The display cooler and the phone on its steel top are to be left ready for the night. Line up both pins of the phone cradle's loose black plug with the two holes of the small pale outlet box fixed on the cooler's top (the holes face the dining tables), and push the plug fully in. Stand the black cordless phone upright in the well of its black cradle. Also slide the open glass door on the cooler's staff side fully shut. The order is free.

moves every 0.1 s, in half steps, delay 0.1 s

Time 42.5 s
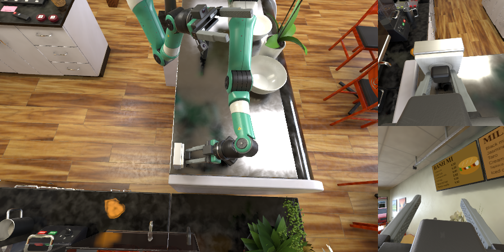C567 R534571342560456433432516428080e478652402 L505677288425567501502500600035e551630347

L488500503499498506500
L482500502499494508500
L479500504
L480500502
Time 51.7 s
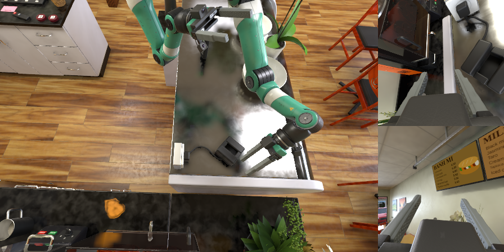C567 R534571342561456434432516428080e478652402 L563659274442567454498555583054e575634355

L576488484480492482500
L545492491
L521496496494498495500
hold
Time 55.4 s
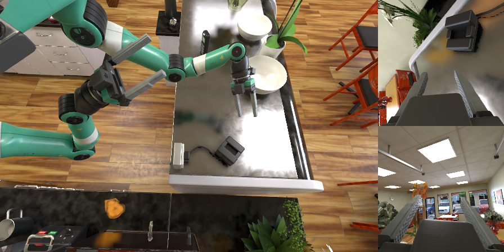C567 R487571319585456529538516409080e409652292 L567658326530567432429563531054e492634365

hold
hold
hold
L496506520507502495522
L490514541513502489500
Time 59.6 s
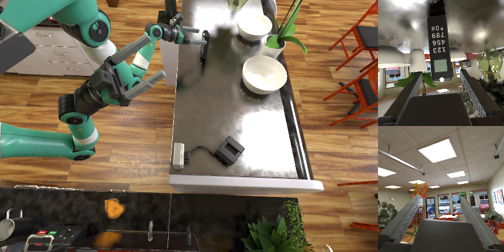C567 R487571319585456529538516409080e409652292 L526656436586538534463500593076e442660372

L537516514
L525512509
hold
hold
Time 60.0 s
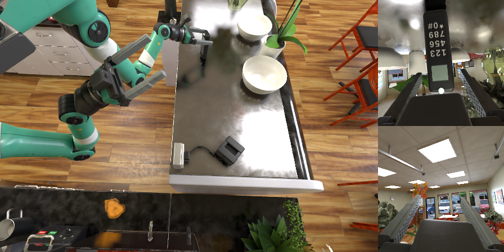C567 R487571319585456528538516409080e409652292 L533659438587538533464500593076e444659375

hold
L500500500500500500460
L500500500500500500460
L500500500500500500460
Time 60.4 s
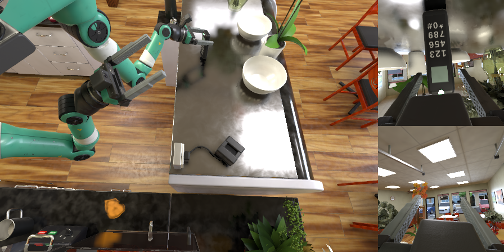C567 R487571319585456528538516409080e409652292 L533659438587538533464500593063e444659375

L500500500500500500460
L500500500500500500460
L500500500500500500490
L500500500500500500490
L500500500500500500490
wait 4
L500486500
L502470496500502500500
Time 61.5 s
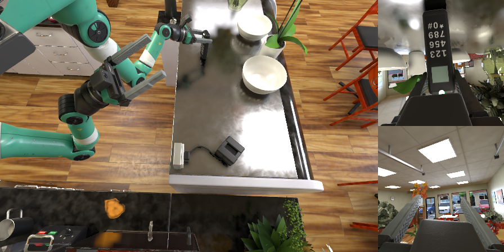C567 R487571319585456528538516409080e409652292 L533659438587538533464500593048e444659375

L508448483498508500500
L516438465498516500500
L526450438496528500500
L535474415496540500500
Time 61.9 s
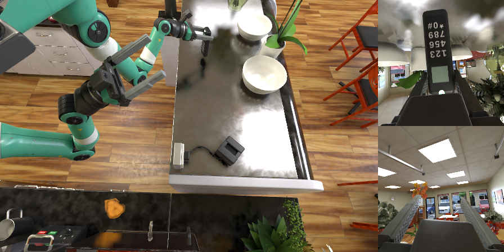C567 R487571319585456528538516409080e409652292 L534650435588538528469501595048e447658378

L537492397496546500500
L535498393496548500500
L531498391496548498500
L529496390498548498500
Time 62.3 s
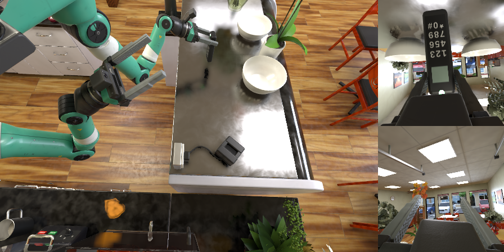C567 R487571319585456528538516409080e409652292 L540648418592538504495503600048e449657379

L526494388498548496500
L522492388498548496500
L518490387498548496500
L513488389498548496500
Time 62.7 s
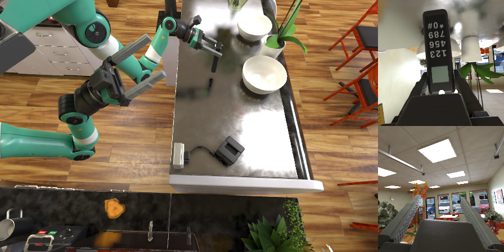C567 R487571319585456528538516409080e409652292 L545647399590536478522504597048e452657379

L509486390498548496500
L507486390498548496500
L503486390498546496500
L503484390498546496500
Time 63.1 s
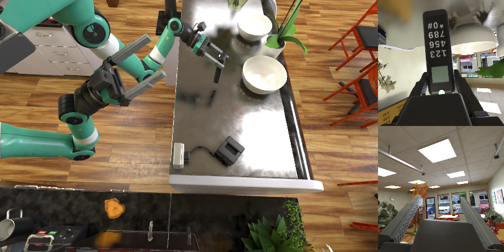C567 R487571319585456528538516409080e409652292 L547645380581534453549504587048e456656379

L499484389500546496500
L497484391500544496500
L495486391500544498500
L493486393500544498500
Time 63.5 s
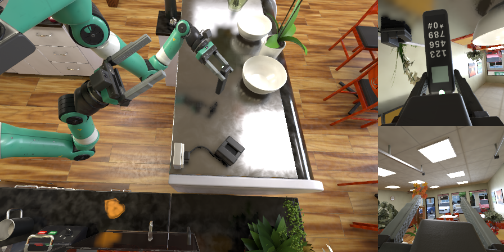C567 R487571319585456528538516409080e409652292 L547643361567533433570502571048e462654377

L493486393500544498500
L491486394502542498500
L489488394502540500500
L487488396502540500500
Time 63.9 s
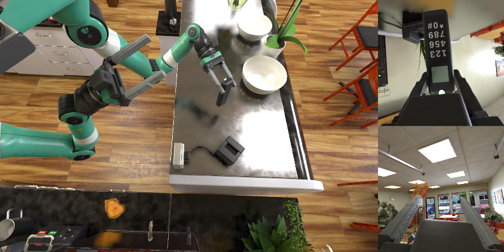C567 R487571319585456528538516409080e409652292 L545641342548533419586501551048e469651375

L485490396502540500500
L482490398504540500500
L480492397504538500500
L478492399506538501500
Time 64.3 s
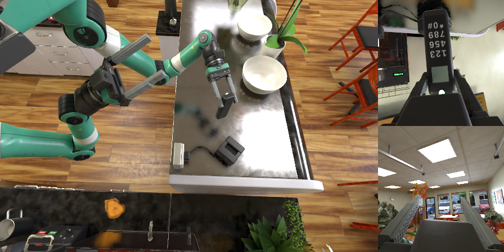C567 R487571319585456528538516409080e409652292 L543639324527534410596501529048e477647369

L474494399504540500500
L472492403504540498500
L472494419502534498500
L478494441502526498500
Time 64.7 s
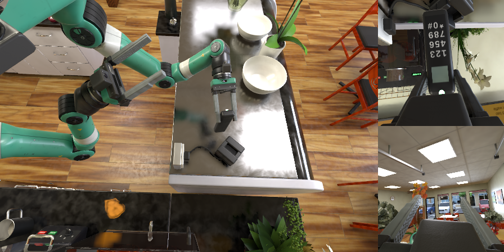C567 R487571319585456528538516409080e409652292 L538638307506537407600500506048e483643362

L487498469502516498500
L495498485500508500500
L498500496
hold
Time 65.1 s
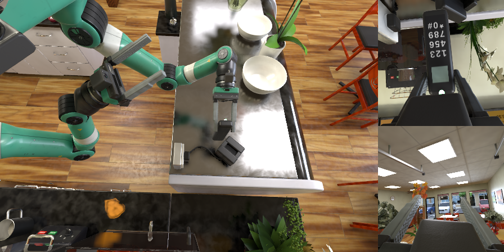C567 R487571319585456528538516409080e409652292 L536637301497538407600500497048e485641360

hold
B500501499
B498505495
B496513486
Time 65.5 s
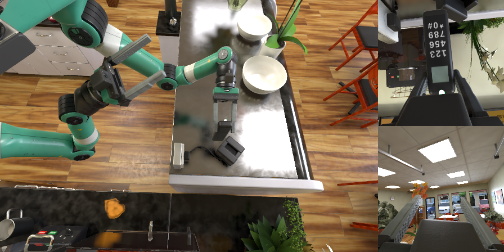C567 R487571319585456528538516409080e409652293 L536637301496537407600500496048e486641360

B493523474
B490534463
B487543454
B486551445
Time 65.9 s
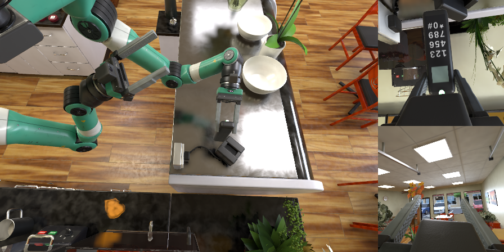C567 R491571323588456520529516406080e411652304 L538638301488537408599500487048e493641365

B485557437
B484563431
B482567427
B482570424
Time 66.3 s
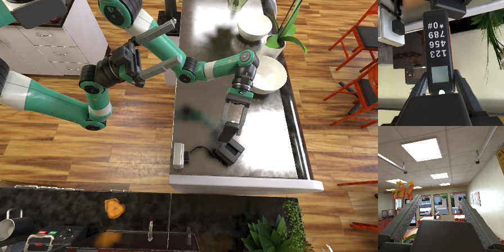C567 R500571331590456503511516402080e418652327 L542637299471537412595500468048e510641371

B482571423
B482571423
B482569425
B483565428
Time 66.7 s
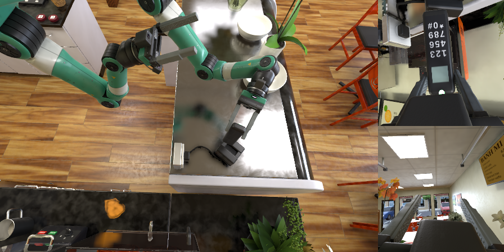C567 R512571337589456484490516402080e430652351 L546638298452537420586500449048e530641374

B484560434
B485554441
B487547449
B489538457
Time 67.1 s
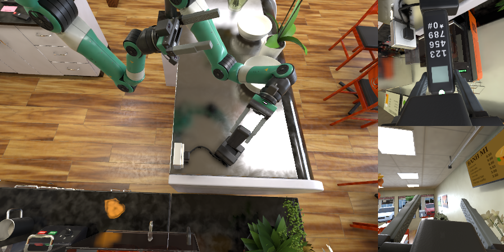C567 R522571340584456469473516405080e444652368 L548637296439537430576500435048e546641374

B491529467
B494519479
B497509490
hold
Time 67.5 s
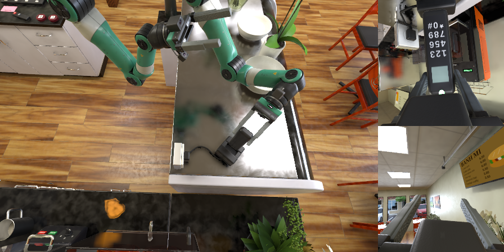C567 R526571341582456463467516407080e450652374 L549637294435537434571500430048e552641372

hold
hold
hold
L500512500
L500526500500502500500
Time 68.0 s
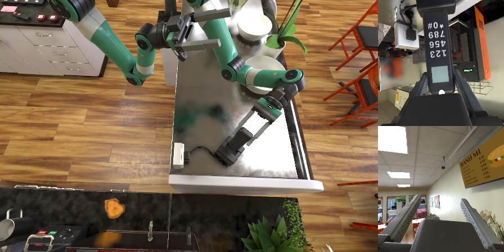C567 R525571341582456463467516407080e450652374 L549637294435537434571500430048e552641372

L500542498
L500550498
L500554500
L500554500
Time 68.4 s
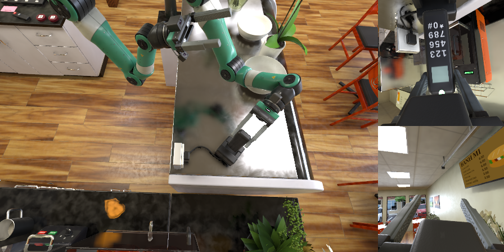C567 R526571341582456463467516407080e450652374 L549644294434537434570500429048e551643374

L500548500
L500540500
L500530500
L500522500
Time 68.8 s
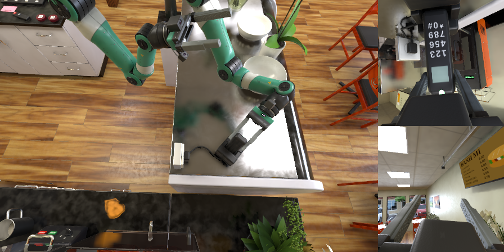C567 R526571341582456463467516407080e450652374 L549653294434537434570500429048e549644375

L500514500
L500508500
hold
hold
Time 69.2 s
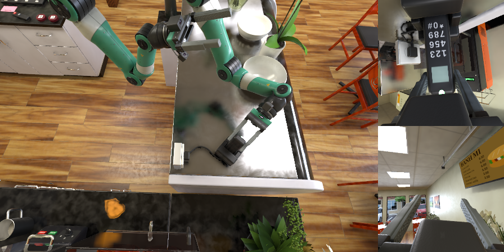C567 R526571341582456463467516407080e450652374 L549655294434537434571500429048e549645375

L500502500500500500528
hold
hold
L500502500
hold
